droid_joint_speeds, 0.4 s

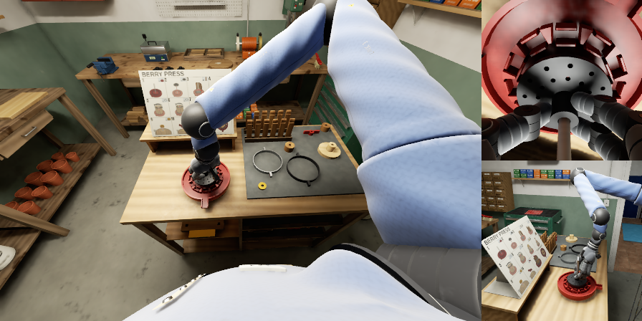R joints 106 14 -113 132 -67 -26 92, 582 64 957, 38 16 -91, -38 93 0, 17, tips 0 -21 176, 15 19 177, -15 20 178. Torso joints 729. Base. Head -10 50. Camera 132 -17 1540, 63 -11 -77, -18 -98 0

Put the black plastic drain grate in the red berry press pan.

[-0.10, -0.01, -0.05, -0.05, 0.03, -0.09, -0.05, 0.98, 0.000, 0.000, 0.000, 0.000, 0.000, 0.000, 0.000, 0.000, 0.000, 0.000, 0.000, 0.000, 0.000, 0.00, 0.00]
